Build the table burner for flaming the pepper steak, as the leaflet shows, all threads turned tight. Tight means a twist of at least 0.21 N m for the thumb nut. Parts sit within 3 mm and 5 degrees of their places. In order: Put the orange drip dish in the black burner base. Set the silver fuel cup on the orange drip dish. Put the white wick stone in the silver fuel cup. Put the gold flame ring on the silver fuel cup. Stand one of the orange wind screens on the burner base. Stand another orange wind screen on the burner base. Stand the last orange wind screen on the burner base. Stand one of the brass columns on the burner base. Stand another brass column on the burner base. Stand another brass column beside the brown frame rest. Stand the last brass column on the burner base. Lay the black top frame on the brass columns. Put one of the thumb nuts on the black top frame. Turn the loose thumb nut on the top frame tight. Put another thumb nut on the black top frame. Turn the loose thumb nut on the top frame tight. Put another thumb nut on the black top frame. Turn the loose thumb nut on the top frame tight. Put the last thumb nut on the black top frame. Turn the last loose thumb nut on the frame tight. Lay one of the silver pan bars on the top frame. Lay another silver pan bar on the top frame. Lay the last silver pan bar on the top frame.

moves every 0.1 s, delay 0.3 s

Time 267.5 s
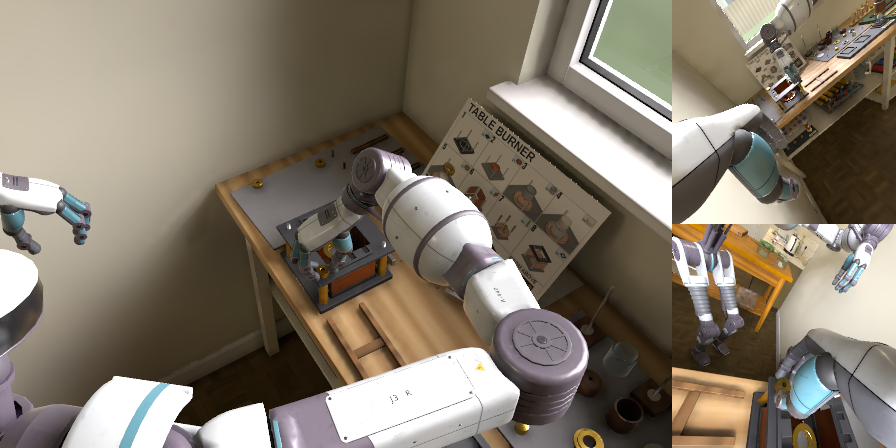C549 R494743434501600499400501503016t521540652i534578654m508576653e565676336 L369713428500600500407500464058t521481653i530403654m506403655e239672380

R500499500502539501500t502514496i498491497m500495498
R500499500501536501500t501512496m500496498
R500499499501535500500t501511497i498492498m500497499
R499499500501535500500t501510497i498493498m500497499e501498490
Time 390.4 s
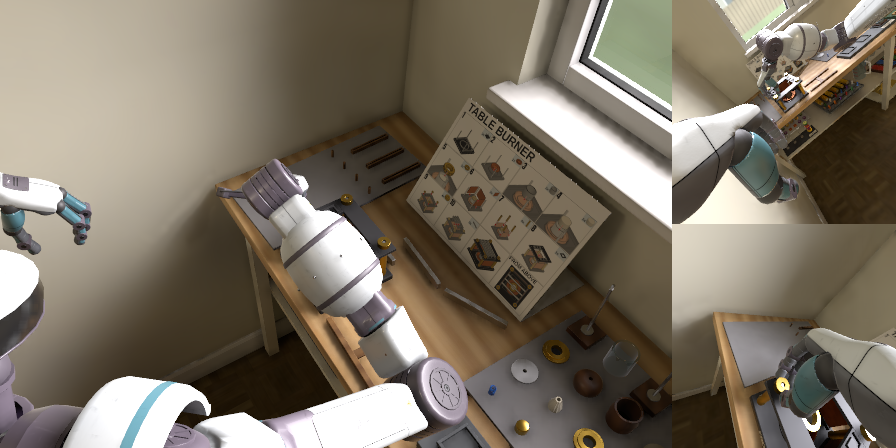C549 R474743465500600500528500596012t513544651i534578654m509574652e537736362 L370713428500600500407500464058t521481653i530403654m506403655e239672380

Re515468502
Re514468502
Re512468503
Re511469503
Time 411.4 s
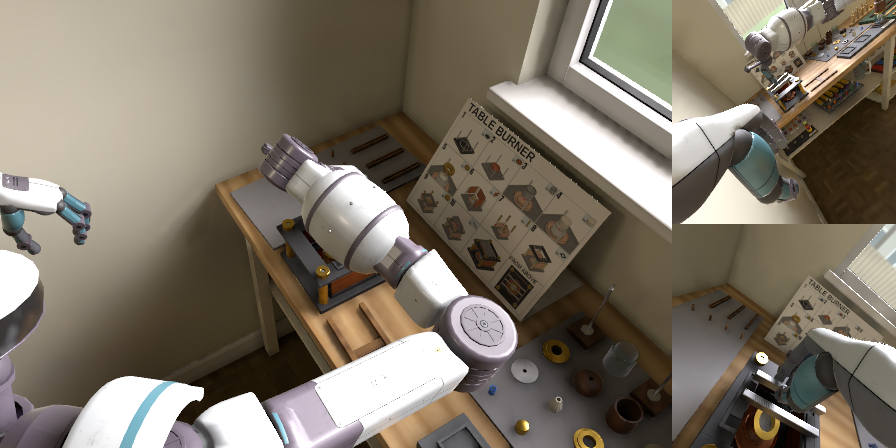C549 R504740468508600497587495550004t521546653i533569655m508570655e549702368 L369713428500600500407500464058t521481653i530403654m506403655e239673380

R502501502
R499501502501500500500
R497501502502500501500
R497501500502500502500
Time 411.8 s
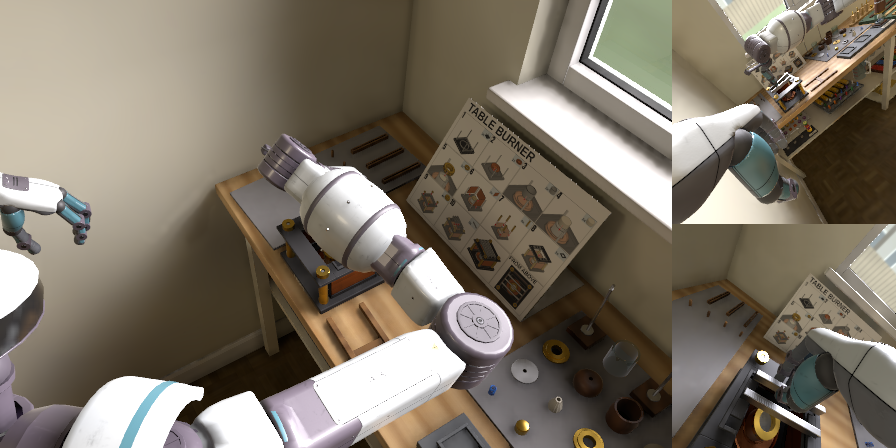C549 R505741468509600496587495549004t521546653i533569655m508570655e549702368 L369713428500600500407500464058t521481653i530403654m506403655e239672380

R499501499503500502500
R500501500
R501501501502500501500
R501501500
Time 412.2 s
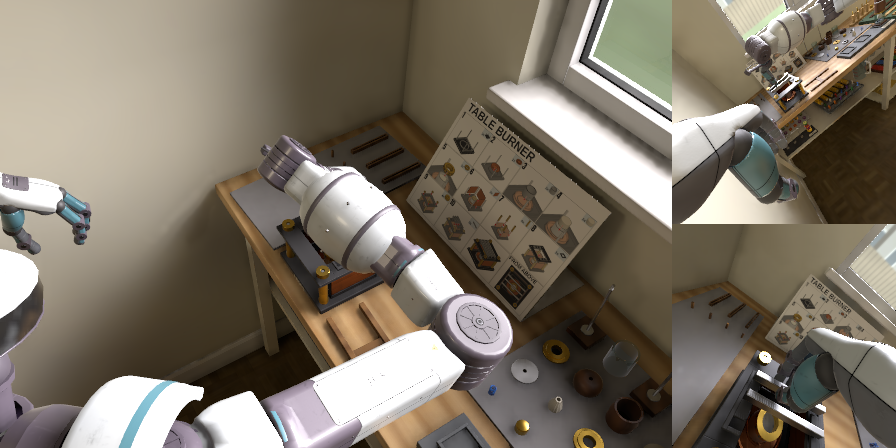C549 R504742468507600498587495549004t521545653i533569655m508570655e549703367 L369713428500600500407500464058t521481653i530403654m506403655e239673380

R501502499501500501500
hold
R500501499
hold
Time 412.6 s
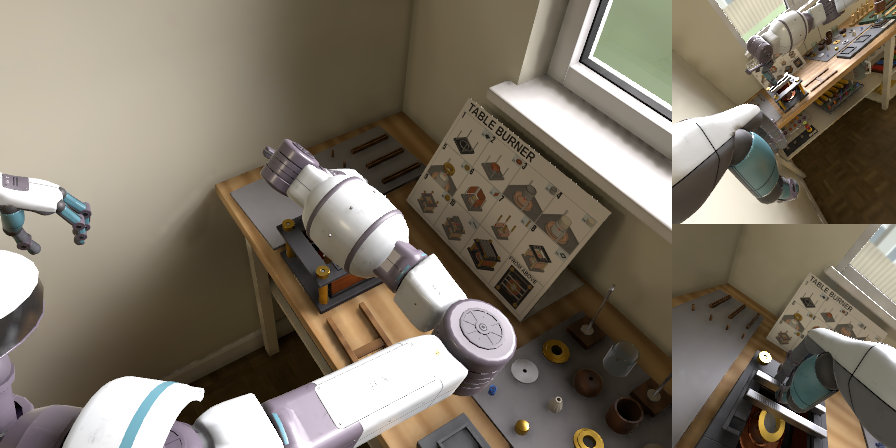C549 R504742468506600501587495549004t521545653i533569655m508570655e550703366 L369713428500600500407500464058t521481653i530403654m506403655e239673380

hold
hold
Rt503516495i499491497m500492497
R501500500t500501500i500499500m500499500
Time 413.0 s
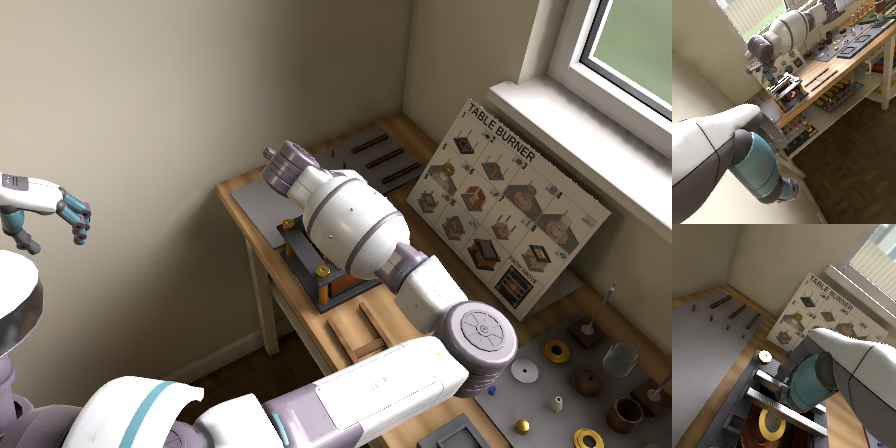C549 R504742468505600501587495549004t521545653i533569655m508570655e550703366 L369713428500600500407500464058t521481653i530403654m506403655e239673380

Rt500499500i500501500m500501500
hold
Rt500500499i499501499m500501499
Ri500501500m500501500
Rt500499500i500503500m500503500
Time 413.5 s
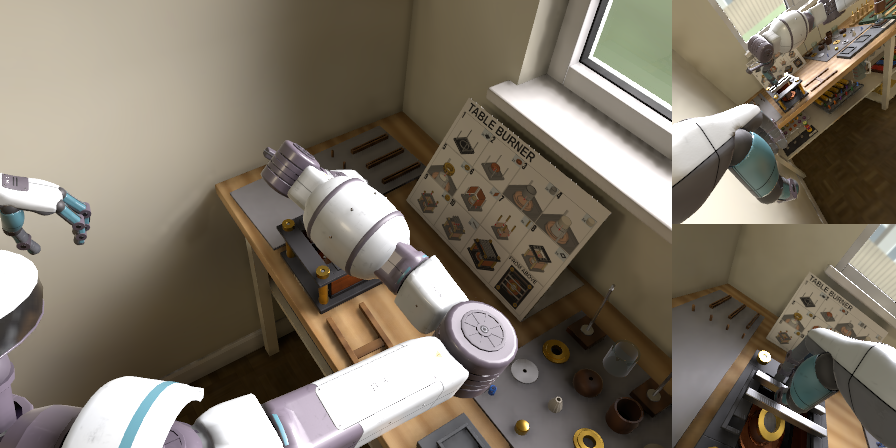C549 R504742468505600501587495549008t521543654i534571655m508571655e550703366 L369713428500600500407500464058t521481653i530403654m506403655e239673380

R500498500
R500488500t500498500i500501500m500501500
R500478500500499500500t500498500i500501500m500501500e501489502
R501474503500494500500t500496500i500505500m500504500e504486499
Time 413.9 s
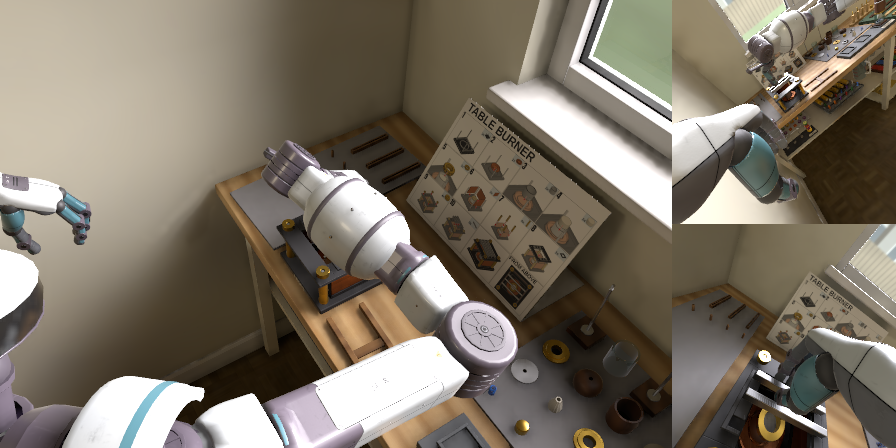C549 R505742468505600501587495549011t521542653i533573655m508574655e550703366 L369713428500600500407500464058t521481653i530403654m506403655e239673380

R503478506500488500500t501496500i500506500m500505500e507488493
R505488508500483500500m501504500e508492489
R505495509500481500500e509493486
R505501509500480500500
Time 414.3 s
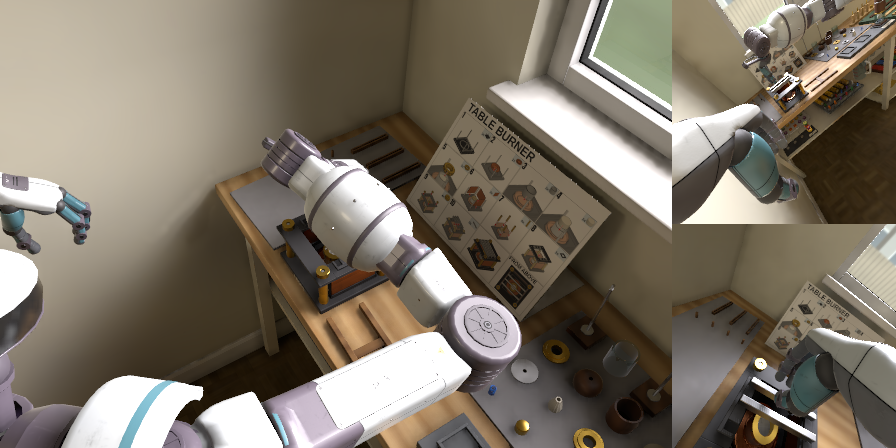C549 R505734469505600501583495556018t521538653i533577655m508577655e551699365 L369713428500600500407500464058t521481653i530403654m506403655e239673380

R505502510500480501500
R505502510500480501500
R505502509500480501500
R505502509500480501500
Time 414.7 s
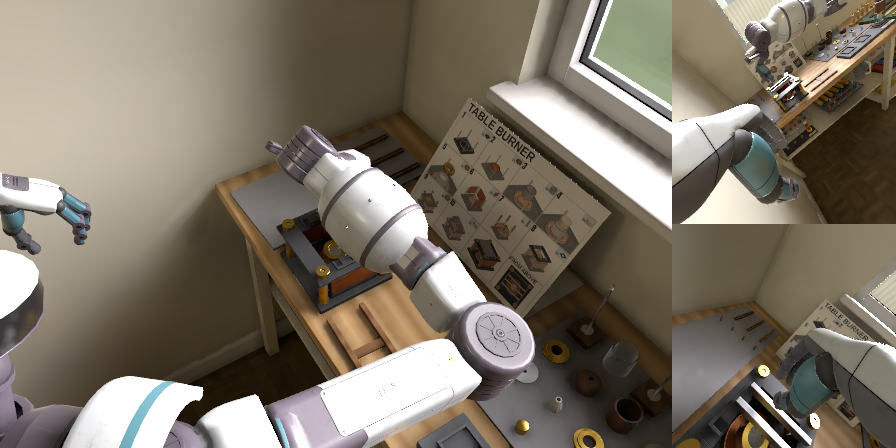C549 R507733473505600502565495576022t521537653i533579655m509579655e555697360 L369713428500600500407500464058t521481653i530403654m506403655e239673380

R506501509500480501500
R506501510500480501500e506495489
R505501510500480501500
R505502510500480500500
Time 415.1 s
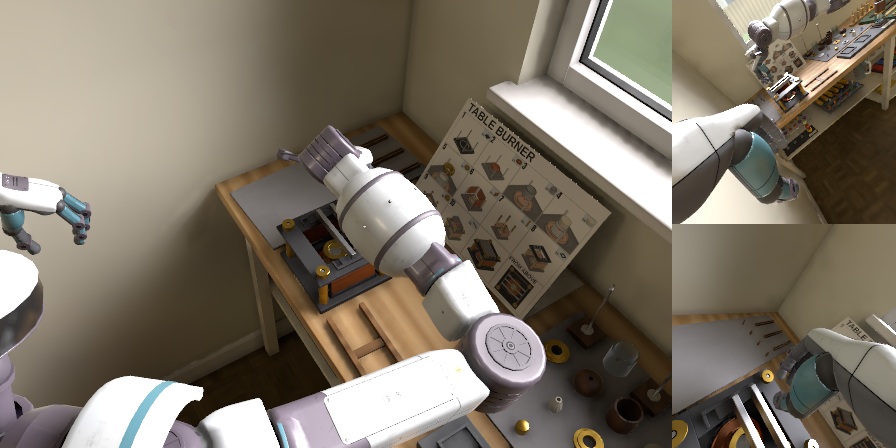C549 R509733477504600502542497591022t522537653i533579655m509579655e557697355 L369713428500600500407500464058t521481653i530403654m506403655e239673380

R505502510501480501500
R505502510500480501500
R505501510500481501500
R504502510500481501500
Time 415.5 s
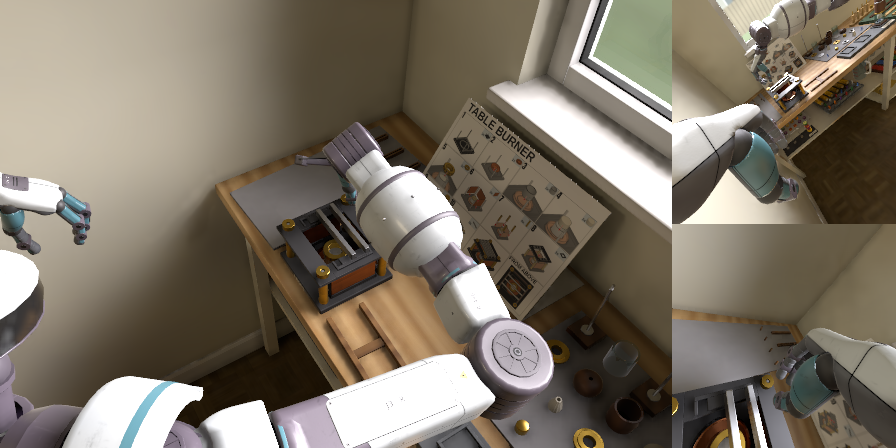C549 R511734481503600502515498599022t522537653i533579655m509579655e558695353 L369713428500600500407500464058t521481653i530403654m506403655e239673380

R505503509500480500500
R505503509500480500500
R505503510500480501500e497499507
R505504510500481501500
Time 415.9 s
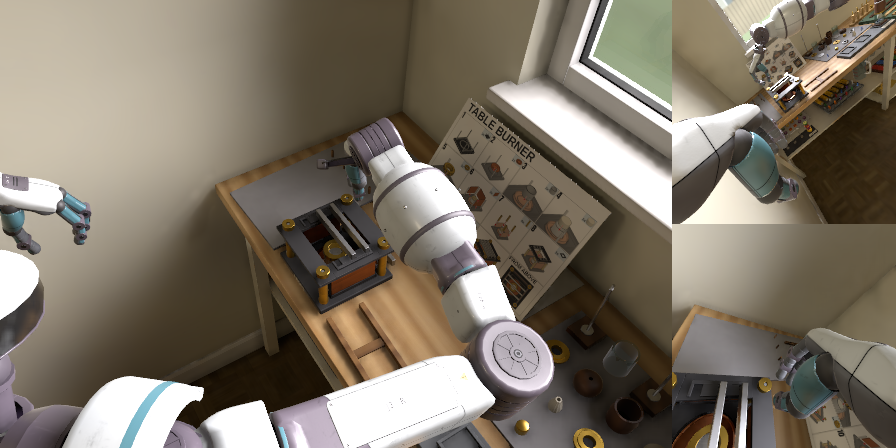C549 R513735485502600502488499599022t522537653i533579655m509579655e558696353 L369713428500600500407500464058t521481653i530403654m506403655e239673380

R505504510500481500500
R505507509499480500500
R505507510499480500500
R505509510499480500500
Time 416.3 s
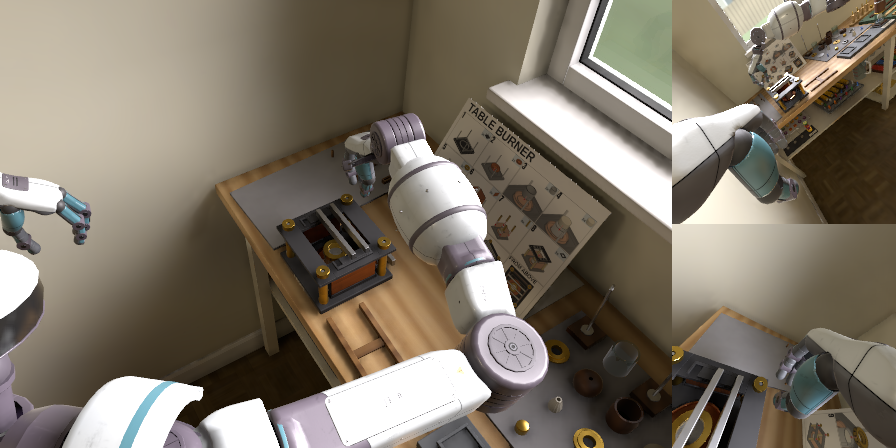C549 R514736488501600502461499592022t522537653i533579655m509579655e556696357 L369713428500600500407500464058t521481653i530403654m506403655e239673380

R504511510499480500500
R505515510500480500500
R505520510500481500500
R504533508499485500500e486510518
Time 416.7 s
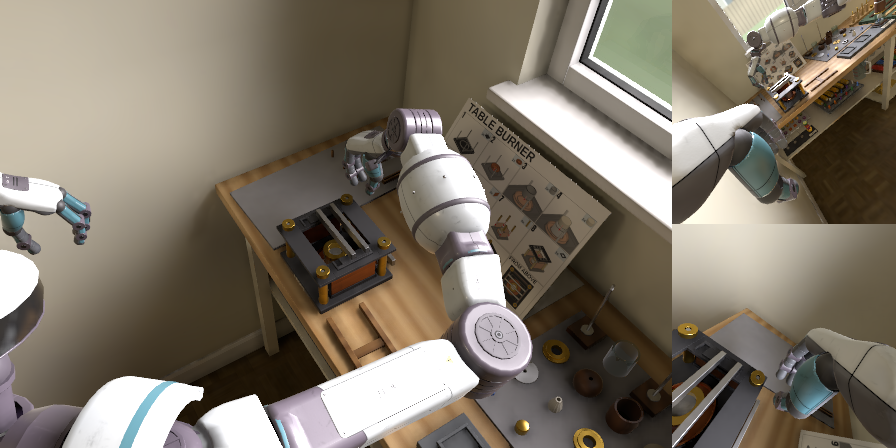C549 R516740492500600501437500578022t522537653i533579655m509579655e552699364 L369713428500600500407500464058t521481653i530403654m506403655e239673380

R503542506499489500500e487513514
R502540503499494499500e491513507
R500530501
R500515500
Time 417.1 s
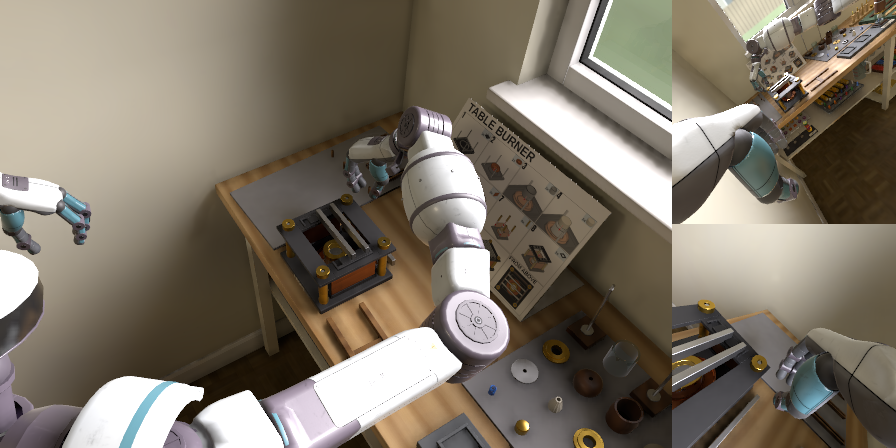C549 R518751495499600500422500562022t522537653i533579655m509579655e546704372 L369713428500600500407500464058t521481653i530403654m506403655e239673380

R500506499
R500499500501500500500
hold
hold
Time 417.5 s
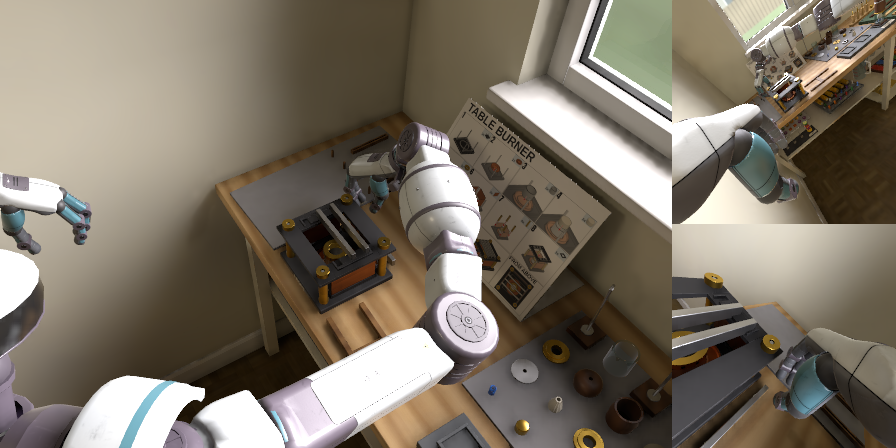C549 R518760496500600500420500560022t522537653i533579655m509579655e545707372 L369713428500600500407500464058t521481653i530403654m506403655e239672380

hold
R500510501
R500519501
R499525501
R500521500
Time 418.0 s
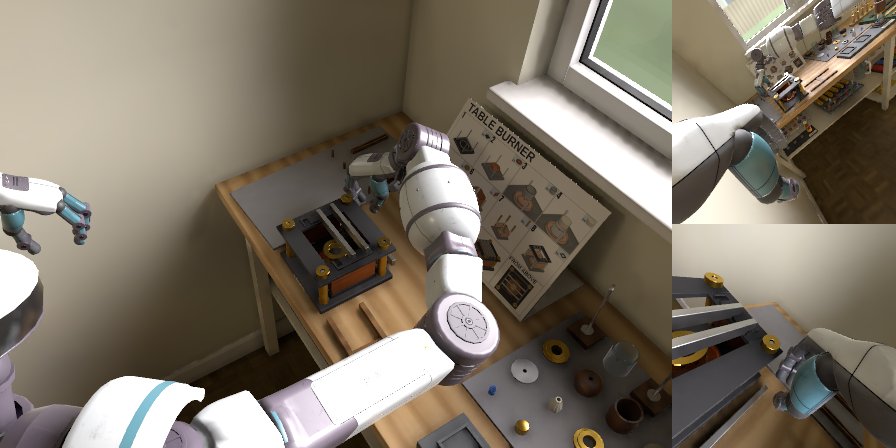C549 R518760496500600500420500560022t522537653i533579655m509579655e545707372 L369713428500600500407500464058t521481653i530403654m506403655e239672380

R502515497
R504508494
R505503491
R506500488
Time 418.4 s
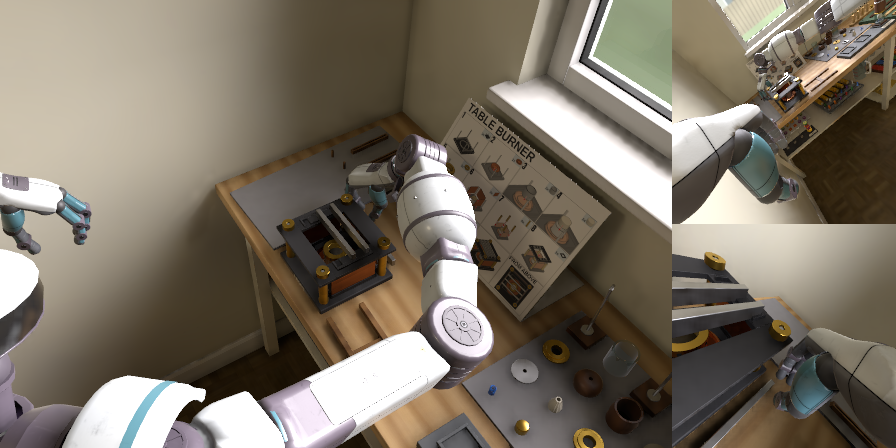C549 R518769496500600500420500560022t522537653i533579655m509579655e543711372 L369713428500600500407500464058t521481653i530403654m506403655e239672380

R509500485
R511500482i500499499e513494483
R512500481e513495482
R512500480
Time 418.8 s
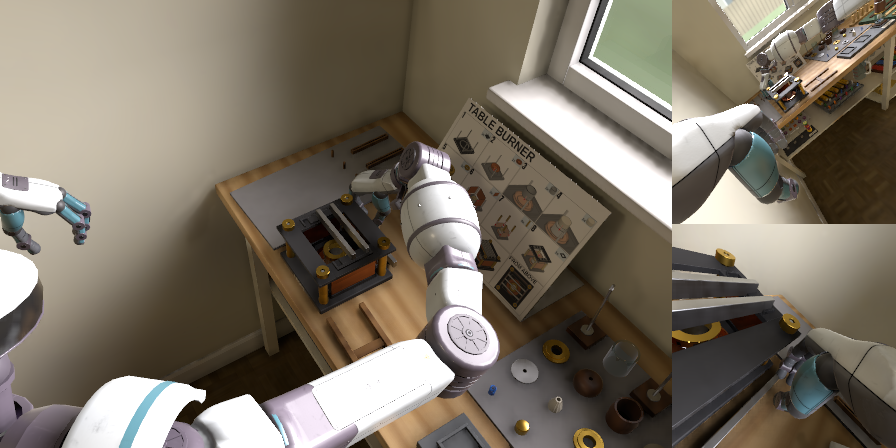C549 R520770491500600500420500560022t522537653i533580655m509579655e546712368 L369713428500600500407500464058t521481653i530403654m506403655e239672380

R512501480
R512500481i501499500
R511500481i501498500
R511500481
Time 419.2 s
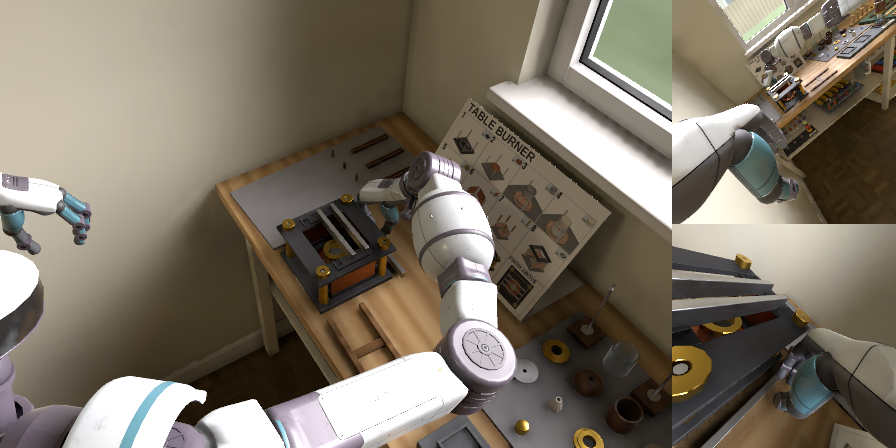C549 R525770483500600500420500560022t522537653i533580654m509579655e551710360 L369713428500600500407500464058t521481653i530403654m506403655e239673380

R512500480
R512499481i499499499
R512500481
R511501481
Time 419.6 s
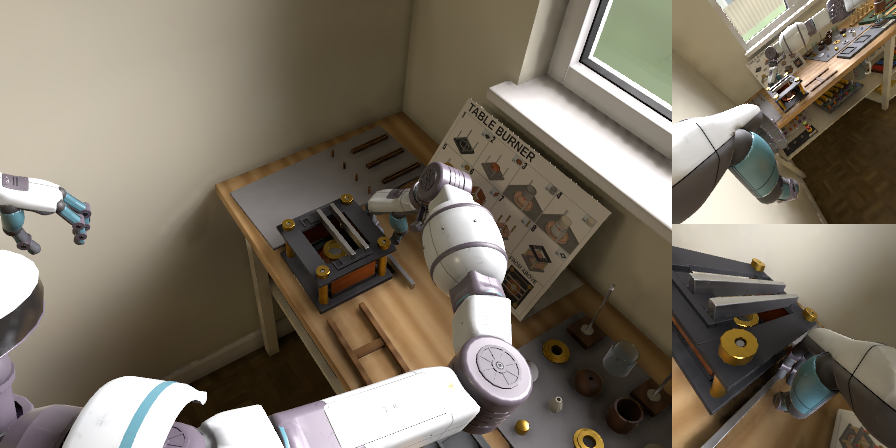C549 R530770476500600500420500560022t522537653i534579655m509579655e555709352 L369713428500600500407500464058t521481653i530403654m506403655e239673380

R511500482
R509500484i500499500
R506500489
hold
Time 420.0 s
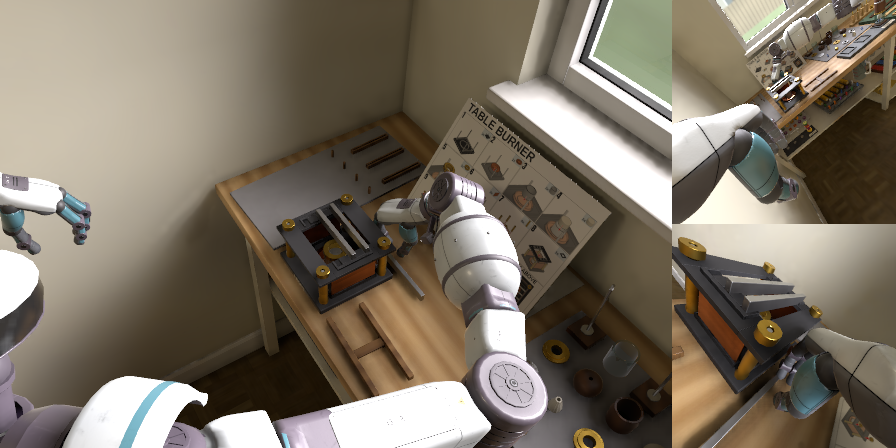C549 R534770468500600500420500560022t522537653i534579654m509579655e558708345 L369713428500600500407500464058t521481653i530403654m506403655e239673380

R500500500i500500501
hold
hold
R501493503e500494503
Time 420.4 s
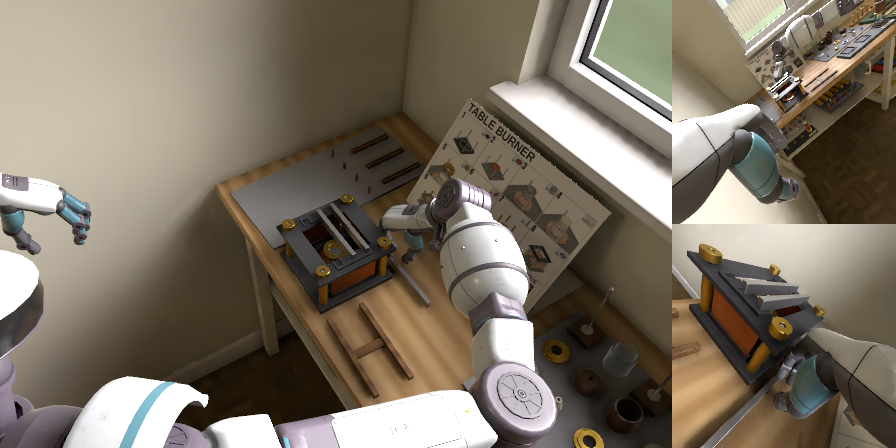C549 R536770465500600500420500560021t522537653i534579654m509579655e559707342 L369713428500600500407500464058t521481653i530403654m506403655e239673380

R503487505
R505480506
R506483504499501500500
R505482501500504500500
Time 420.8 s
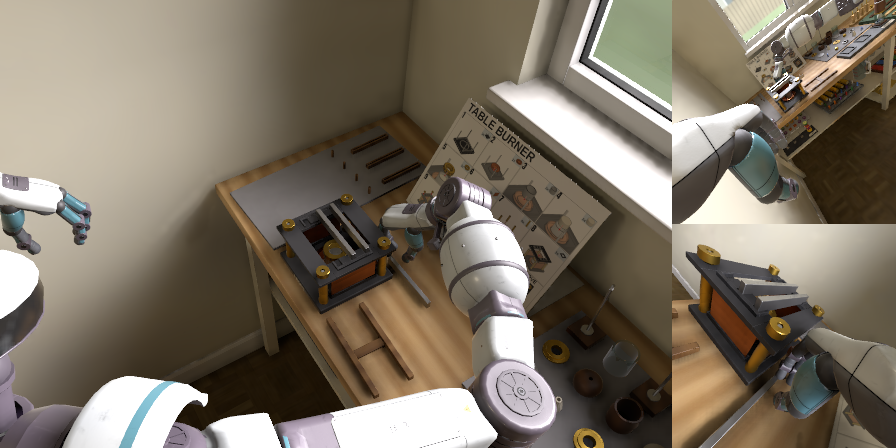C549 R536767467500600500420500560022t522537653i534579655m509579655e559706343 L369712428500600500407500464058t521481653i530403654m506403655e239672380

R503487498501508500500
R501491494502513500500
R501494492502517500500
R501497491502520500500
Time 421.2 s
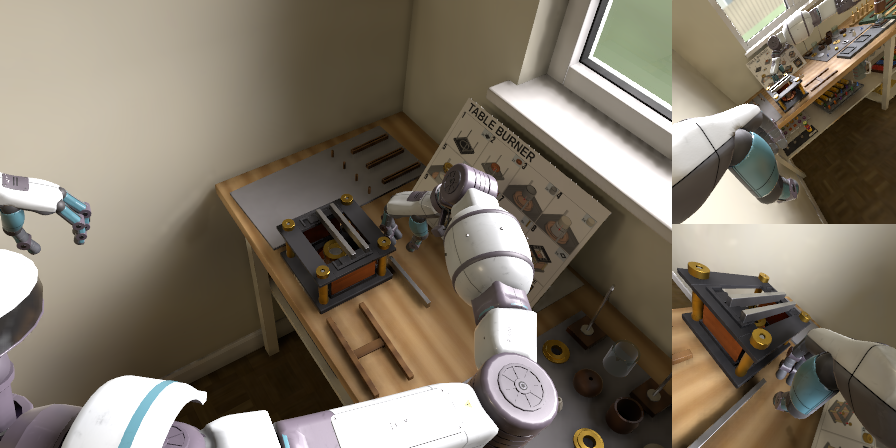C549 R538761467500600500423500564022t522537653i534579655m509579655e560703342 L369713428500600500407500464058t521481653i530403654m506403655e239672380

R502498492502520500500
R502500492502520500500
R502500491502520500500
R501500491502520500500
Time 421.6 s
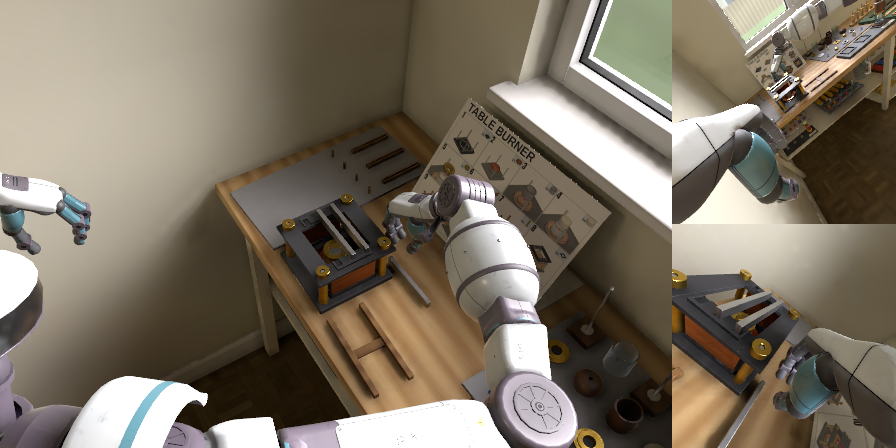C549 R539759464501600503442498582022t522537653i534579655m509579655e564700332 L369713428500600500407500464058t521481653i530403654m506403655e239672380

R501499491502520500500
R501500492502520500500
R501500492502520500500
R501500492502520500500
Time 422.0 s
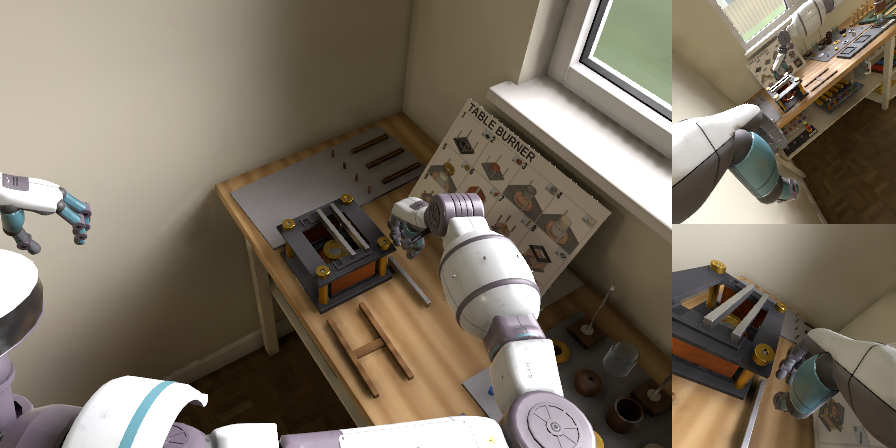C549 R539759461502600505467496594022t522537653i534579655m509579655e566696324 L369713428500600500407500464058t521481653i530403654m506403655e239672380

R501499492502520500500
R501499492502520500500e502493491
R501500492502521500500
R501500492502521500500
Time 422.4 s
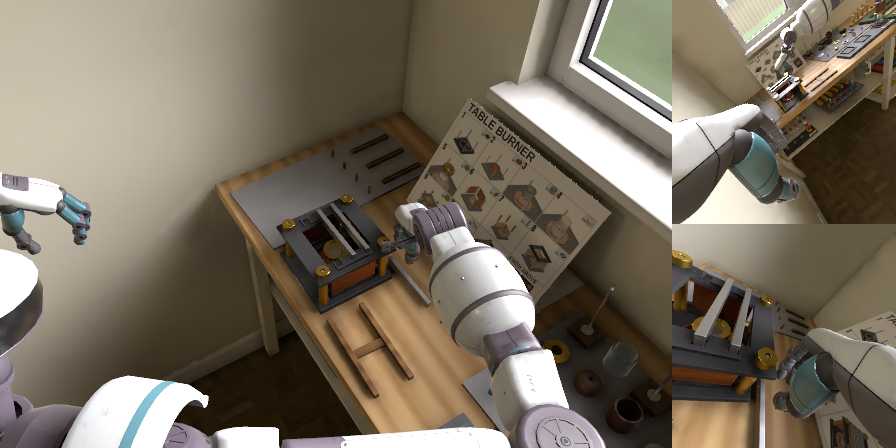C549 R540759458504600507495494600022t522537653i534579655m509579655e567694318 L369713428500600500407500464058t521481653i530403654m506403655e239672380

R501500492502520500500
R501500492502520500500
R501500492502520500500
R501500492502520500500
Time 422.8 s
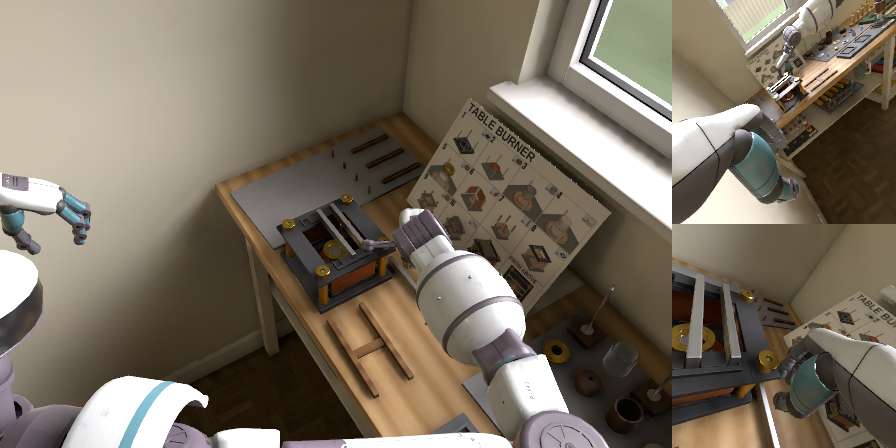C549 R540758455506599508523490597022t522537653i534579655m509579655e567693316 L369713428500600500407500464058t521481653i530403654m506403655e239672380

R501500492501520499500
R500501492501521499500
R500500492501521500500
R500500492501520500500
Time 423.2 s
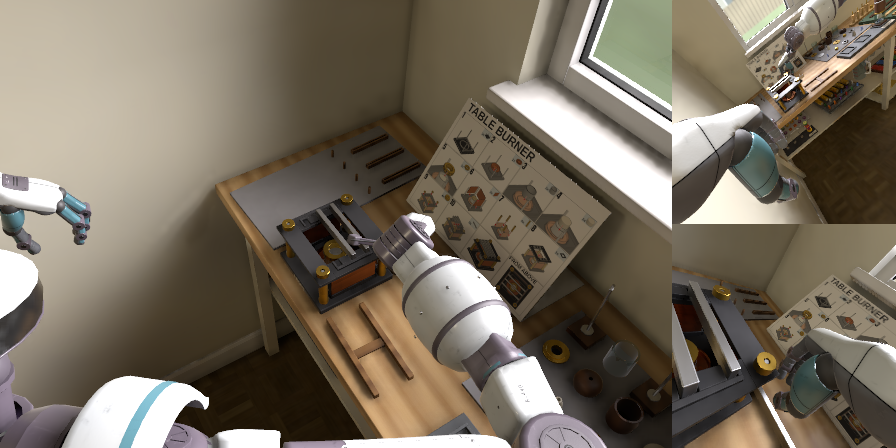C549 R541758451508599510549488586022t522537653i534579655m509579655e567695317 L369713428500600500407500464058t521481653i530403654m506403655e239672380

R501500493501520499500
R501502493501520499500e497508515
R501504493501519500500
R501507494500515500500
